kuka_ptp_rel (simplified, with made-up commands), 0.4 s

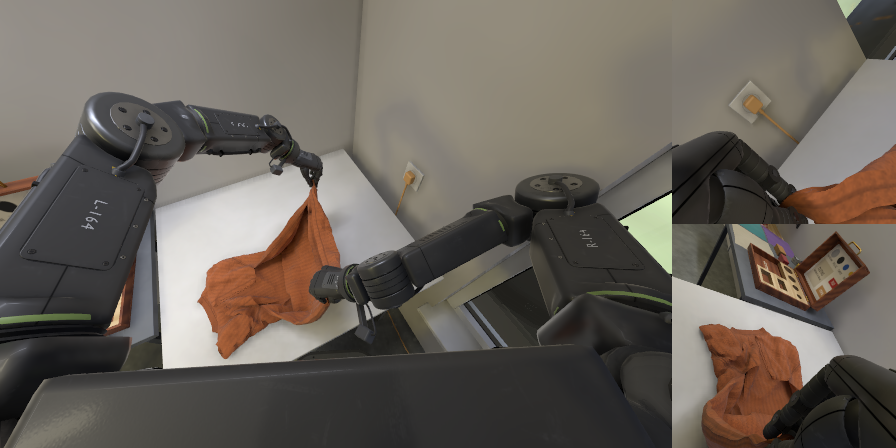R joints 73 34 -109 143 -150 59 -128, 266 5 1032, 0 0 -100, 35 94 0, 0, tips 11 30 105, 18 43 106, 3 43 106, -11 39 102, -24 39 92. L joints 97 10 -141 55 -5 40 98, 618 35 1032, 0 0 -100, -18 98 0, 0, tips 14 -32 106, 20 -45 106, 2 -39 106, -11 -38 102, -23 -40 92. Torso joints 880. Base. Head -3 56. Camera 129 -12 1537, 55 -2 -83, -5 -100 -1

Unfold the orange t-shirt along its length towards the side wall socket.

R: PTP_REL {A1 0.15, A2 0.78, A3 -0.15, A4 -0.02, A5 0.11, A6 -0.81, A7 -0.44}
R: GRIP(0.0)
L: PTP_REL {A1 -0.38, A2 -0.67, A3 -0.05, A4 -1.10, A5 0.02, A6 0.46, A7 0.26}
SET_base({forward 3.8, left -10.5, turn_left -1.16})
